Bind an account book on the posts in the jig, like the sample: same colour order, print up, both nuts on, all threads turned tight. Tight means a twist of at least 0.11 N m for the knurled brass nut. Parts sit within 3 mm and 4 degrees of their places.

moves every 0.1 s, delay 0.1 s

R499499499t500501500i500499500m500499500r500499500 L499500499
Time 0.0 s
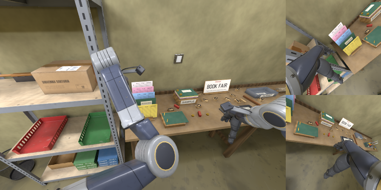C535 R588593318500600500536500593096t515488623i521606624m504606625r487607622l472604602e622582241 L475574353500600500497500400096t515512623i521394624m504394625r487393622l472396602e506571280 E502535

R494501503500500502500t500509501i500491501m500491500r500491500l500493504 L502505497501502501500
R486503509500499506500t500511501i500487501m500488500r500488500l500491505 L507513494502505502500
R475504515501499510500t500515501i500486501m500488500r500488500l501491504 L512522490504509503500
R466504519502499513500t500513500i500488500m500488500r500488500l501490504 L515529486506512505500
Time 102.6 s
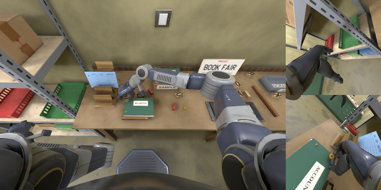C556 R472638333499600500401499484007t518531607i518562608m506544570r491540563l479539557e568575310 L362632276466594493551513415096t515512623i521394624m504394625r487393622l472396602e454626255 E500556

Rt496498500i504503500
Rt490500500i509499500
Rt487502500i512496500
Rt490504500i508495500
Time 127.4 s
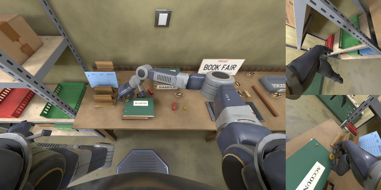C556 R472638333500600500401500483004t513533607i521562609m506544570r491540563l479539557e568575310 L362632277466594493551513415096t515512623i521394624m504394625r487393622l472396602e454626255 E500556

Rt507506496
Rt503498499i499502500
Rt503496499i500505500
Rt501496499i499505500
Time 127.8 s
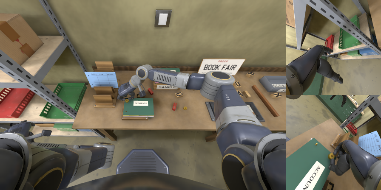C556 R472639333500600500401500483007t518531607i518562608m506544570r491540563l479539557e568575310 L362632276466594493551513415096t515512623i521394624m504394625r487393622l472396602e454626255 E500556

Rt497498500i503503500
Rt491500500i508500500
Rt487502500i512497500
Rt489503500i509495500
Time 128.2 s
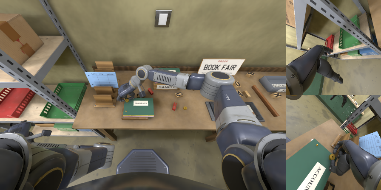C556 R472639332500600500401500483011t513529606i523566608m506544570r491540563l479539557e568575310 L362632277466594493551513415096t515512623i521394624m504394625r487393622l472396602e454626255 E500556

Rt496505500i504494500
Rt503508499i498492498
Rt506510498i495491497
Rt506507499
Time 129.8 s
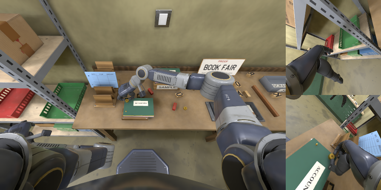C556 R472639332500600500401500483009t518530606i518564608m506544570r491540563l479539557e568575310 L362632276466594493551513415096t515512623i521394624m504394625r487393622l472396602e454626255 E500556

Rt493499500i506501500
Rt488502500i511497500
Rt487503500i511495500
Rt493504500i506495500
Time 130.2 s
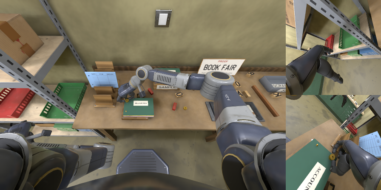C556 R472639332500600500401500483010t510529606i526565608m506544570r491540563l479539557e568575310 L362632277466594493551513415096t515512623i521394624m504394625r487393622l472396602e454626255 E500556

Rt500507499i500493498
Rt505509498i495491497
Rt506509498i494491497
Rt506505499i495494498
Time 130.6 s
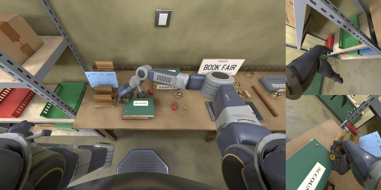C556 R472639332499600500401500483001t507535606i528559608m506544570r491540563l479539557e568575310 L362632277466594493551513415096t515512623i521394624m504394625r487393622l472396602e454626255 E500556

Ri496494497
Rt508504497i496494496
Rt508504497i496494496
Rt509505497i495494496
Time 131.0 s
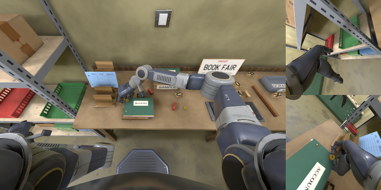C556 R472639332499600500401500483003t509534607i526560609m506544570r491540563l479539557e568575310 L362632277466594493551513415096t515512623i521394624m504394625r487393622l472396602e454626255 E500556

Rt509505496i495494496
Rt508506496i495493496
Rt507506496
Rt505507496
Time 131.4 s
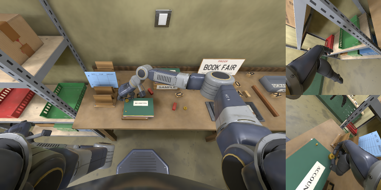C556 R472639333500600500401500483006t516532607i519562608m506544570r491540563l479539557e568575310 L362632277466594493551513415096t515512623i521394624m504394625r487393622l472396602e454626255 E500556

Rt503498499i500503500
Rt502497499i499505500
Rt501497499i500506500
Rt495498500i504503500
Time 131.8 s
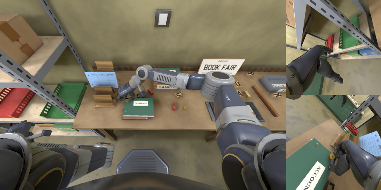C556 R472639332500600500401500483010t519530606i517565608m506544570r491540563l479539557e568575310 L362632276466594493551513415096t515512623i521394624m504394625r487393622l472396602e454626255 E500556

Rt490500500i510499500
Rt487502500i512496500
Rt490504500i508495500
Rt497506500i502493499
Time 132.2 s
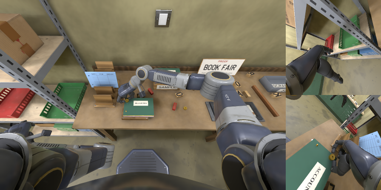C556 R472639332500600500401500483009t508529606i528564608m506544570r491540563l479539557e568575310 L362632277466594493551513415096t515512623i521394624m504394625r487393622l472396602e454626255 E500556

Rt503508499i496491498
Rt506510498i494491497
Rt506506498
Rt506505498
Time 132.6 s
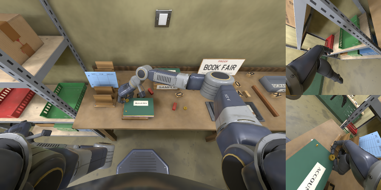C556 R472639332499600500401500483001t507536607i527559608m506544570r491540563l479539557e568575310 L362632277466594493551513415096t515512623i521394624m504394625r487393622l472396602e454626255 E500556

Rt507504498i496494497
Rt508504497
Rt509504497i495495496
Rt509505496i495494496
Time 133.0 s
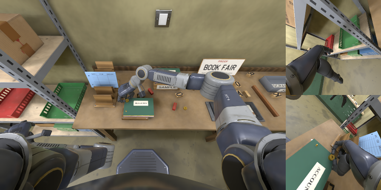C556 R472639332500600500401500483003t510534607i525560609m506544570r491540563l479539557e568575310 L362632277466594493551513415096t515512623i521394624m504394625r487393622l472396602e454626255 E500556

Rt509506496i495494496
hold
Rt506507496
Rt503498499i499501500
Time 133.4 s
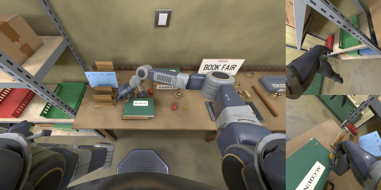C556 R472639333500600500401500483006t516532607i518562608m506544570r491540563l479539557e568575310 L362632276466594493551513415096t515512623i521394624m504394625r487393622l472396602e454626255 E500556

Rt503497499i499505500
Rt502497499
Rt497498500i502504500
Rt492500500i508500500
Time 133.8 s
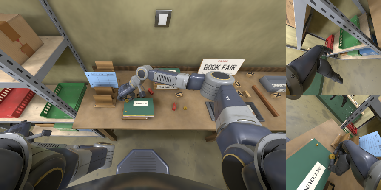C556 R472639332500600500401500483011t519529606i517566608m506544570r491540563l479539557e568575310 L362632276466594493551513415096t515512623i521394624m504394625r487393622l472396602e454626255 E500556

Rt487502500i511497500
Rt488503500i510495500
Rt494504499i505494499
Rt501507499i499493498
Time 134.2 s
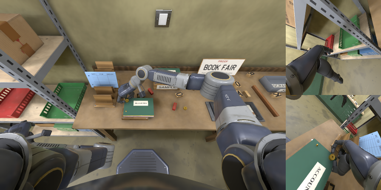C556 R472639332500600500401500483008t506531606i529563608m506544570r491540563l479539557e568575310 L362632277466594493551513415096t515512623i521394624m504394625r487393622l472396602e454626255 E500556

Rt506509498i495491497
Rt507507499
Rt506505499i495494498
Rt506504498
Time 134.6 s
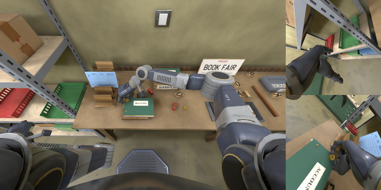C556 R472639332499600500401499483001t507535606i528559608m506544570r491540563l479539557e568575310 L362632277466594493551513415096t515512623i521394624m504394625r487393622l472396602e454626255 E500556

Rt507504498i495494497
Rt508504497i495495496
Rt509505497
Rt510505496i496494496
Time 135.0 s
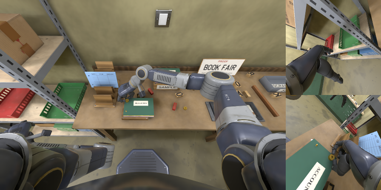C556 R472639332500600500401500483003t510534607i523561609m506544570r491540563l479539557e568575310 L362632277466594493551513415096t515512623i521394624m504394625r487393622l472396602e454626255 E500556

Ri497493496
Rt508506496i498493497
Rt504498499i499500500
Rt503497499i499503500
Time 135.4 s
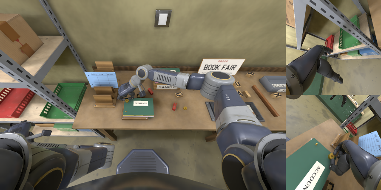C556 R472639333499600500401500484006t517532607i518561608m506544570r491540563l479539557e568575310 L362632276466594493551513415096t515512623i521394624m504394625r487393622l472396602e454626255 E500556

Rt502496499i499506500
Rt499498500i500505500
Rt494499500i505502500
Rt489501500i510498500
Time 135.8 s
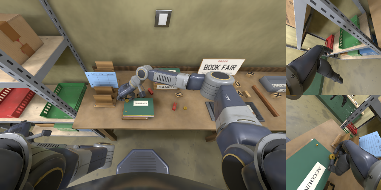C556 R472639332500600500401500483012t519528606i517566608m506544570r491540563l479539557e568575310 L362632276466594493551513415096t515512623i521394624m504394625r487393622l472396602e454626255 E500556

Rt488503500i512495500
Rt492504500i508495500
Rt498506500i501493499
Rt504509498i496491497
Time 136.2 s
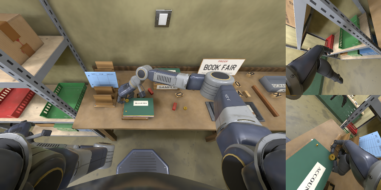C556 R472639332500600500401500483007t506531606i530562608m506544570r491540563l479539557e568575310 L362632277466594493551513415096t515512623i521394624m504394625r487393622l472396602e454626255 E500556

Rt506509498i494491497
Rt506505498
R501500499t506505498i495494497
Rt507504498
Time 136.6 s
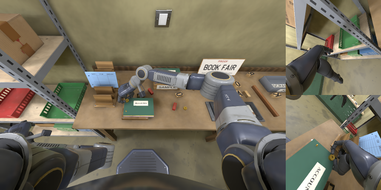C556 R472639332499600500401499483001t507535607i527559608m506544570r491540563l479539557e568575310 L362632277466594493551513415096t515512623i521394624m504394625r487393622l472396602e454626255 E500556

Rt508504497i495495496
Rt509505497i495495496
Rt510505497i495495497
Rt510505497i496494497
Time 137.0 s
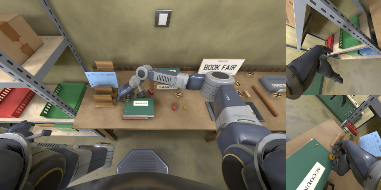C556 R472639332499600500401500484004t511534607i522561608m506544570r491540563l479539557e568575310 L362632277466594493551513415096t515512623i521394624m504394625r487393622l472396602e454626255 E500556

Rt509506496
hold
Rt503498499i499502500
Rt503497499i499505500
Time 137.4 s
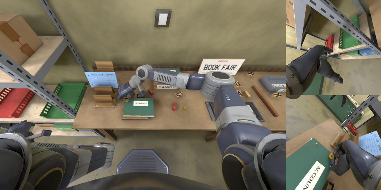C556 R472639333499600501401500484006t517532607i518561608m506544570r491540563l479539557e568575310 L362632276466594493551513415096t515512623i521394624m504394625r487393622l472396602e454626255 E500556

Rt501497499i499506500
Rt497498500i503504500
Rt491500500i508500500
Rt488502500i512496500
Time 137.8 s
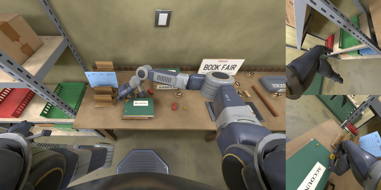C556 R472639332500600500401500483012t517528607i519567608m506544570r491540563l479539557e568575310 L362632276466594493551513415096t515512623i521394624m504394625r487393622l472396602e454626255 E500556

Rt489503500i509495500
Rt496505499i504494499
Rt502508499i498492498
Rt506510498i495491497
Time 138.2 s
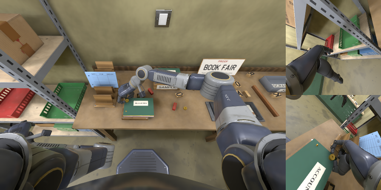C556 R472639332500600500401500483005t506532606i530561608m506544570r491540563l479539557e568575310 L362632277466594493551513415096t515512623i521394624m504394625r487393622l472396602e454626255 E500556

Rt506506499
Rt506505498i495494497
Rt507504498
Rt507504497i495494496
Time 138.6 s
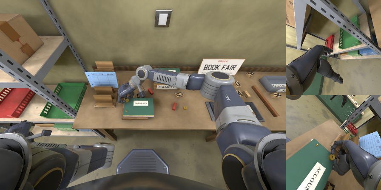C556 R472639332499600500401500483002t508535607i527559608m506544570r491540563l479539557e568575310 L362632277466594493551513415096t515512623i521394624m504394625r487393622l472396602e454626255 E500556

Rt508505497i495494497
Rt509505497i495494497
Ri495494496
Rt508506496
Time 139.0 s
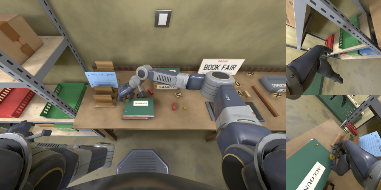C556 R472639332499600500401500483005t513533608i522561609m506544570r491540563l479539557e568575310 L362632277466594493551513415096t515512623i521394624m504394625r487393622l472396602e454626255 E500556

Rt507507496
Rt504499499i499501500
Rt503498499i499504500
Rt502497499i499505500
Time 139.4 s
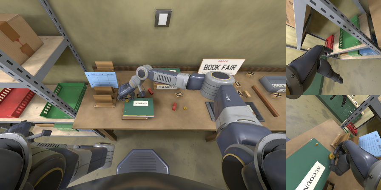C556 R472639332500600500401500483007t518531607i518562608m506544570r491540563l479539557e568575310 L362632276466594493551513415096t515512623i521394624m504394625r487393622l472396602e454626255 E500556

Rt498497499i501504500
Rt493499500i506501500
Rt488501500i511498500
Rt488503500i511496500
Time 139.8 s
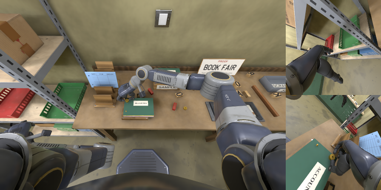C556 R472639332500600500401500483012t514528606i521566608m506544570r491540563l479539557e568575310 L362632277466594493551513415096t515512623i521394624m504394625r487393622l472396602e454626255 E500556

Rt493504500i506495500
Rt500507499i500493499
Rt505509498i495491497
Rt506509498i495491497
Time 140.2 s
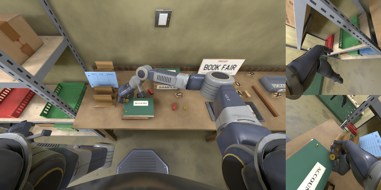C556 R472639332499600500401500483003t506534606i529560608m506544570r491540563l479539557e568575310 L362632277466594493551513415096t515512623i521394624m504394625r487393622l472396602e454626255 E500556

Rt506505499
Ri496494497
Rt507504497i495494496
Rt508504497i494495496
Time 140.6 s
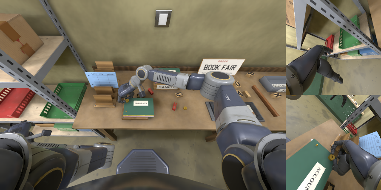C556 R472639332499600500401500483002t508535607i527559609m506544570r491540563l479539557e568575310 L362632277466594493551513415096t515512623i521394624m504394625r487393622l472396602e454626255 E500556

Rt509505497
Rt509505496i495494496
Rt508506496i496493496
Rt507506496
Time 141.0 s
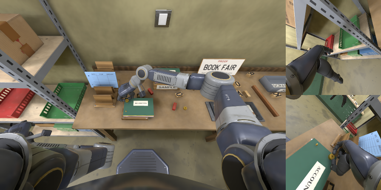C556 R472639332500600500401500483005t514533607i520562609m506544570r491540563l479539557e568575310 L362632277466594493551513415096t515512623i521394624m504394625r487393622l472396602e454626255 E500556

hold
Rt503498499i500502500
Rt502496499i499505500
Rt501497499i500505500
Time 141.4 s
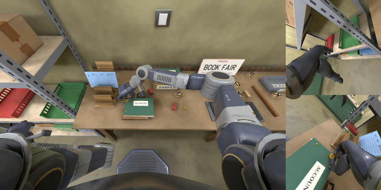C556 R472639332500600500401500483007t518531607i518562608m506544570r491540563l479539557e568575310 L362632276466594493551513415096t515512623i521394624m504394625r487393622l472396602e454626255 E500556

Rt495498500i504503500
R500500499t489501500i509499500
Rt487502500i512496500
Rt490504500i508495500
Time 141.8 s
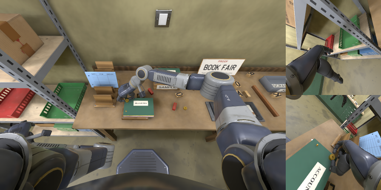C556 R472639332500600500401500483012t514528606i522566608m506544570r491540563l479539557e568575310 L362632277466594493551513415096t515512623i521394624m504394625r487393622l472396602e454626255 E500556

Rt497506500i502494499
Rt504508499i497492498
Rt507510498i495491497
Rt506506498
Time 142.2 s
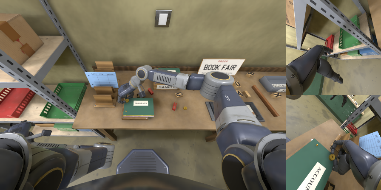C556 R472639332499600500401499483001t507535606i528559607m506544570r491540563l479539557e568575310 L362632277466594493551513415096t515512623i521394624m504394625r487393622l472396602e454626255 E500556

Rt506505498i496494497
Rt507504498i495494497
Rt507504497i494495496
Rt508504497
Rt509505497i495494497
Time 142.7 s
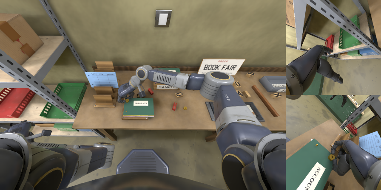C556 R472639332500600500401500483003t509534607i525560608m506544570r491540563l479539557e568575310 L362632277466594493551513415096t515512623i521394624m504394625r487393622l472396602e454626255 E500556

Rt509505497i496494497
Rt509506496
hold
Rt504498499i499501500
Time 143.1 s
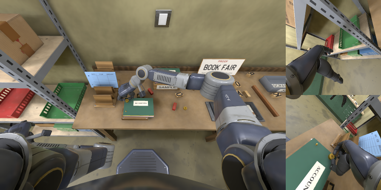C556 R472639333500600500401500484005t515532607i519561608m506544570r491540563l479539557e568575310 L362632276466594493551513415096t515512623i521394624m504394625r487393622l472396602e454626255 E500556

Rt503497499i499505500
Rt502496499
Rt498498500i502504500
R500499499500500500500t492500500i507500500
